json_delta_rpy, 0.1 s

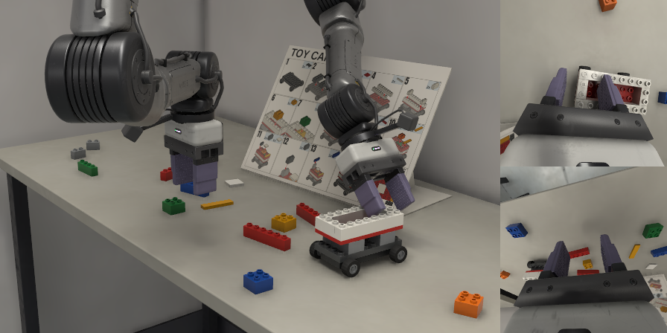R 65 -59 119, 0 0 -100, -76 65 0, 52. L 375 -7 87, 48 -47 -74, -70 -72 0, 52. Base. Camera 404 -1137 488, -21 93 -29, 97 22 0

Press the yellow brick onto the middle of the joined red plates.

{"left": {"position": {"x": 0.0, "y": 0.1, "z": 0.8}}}
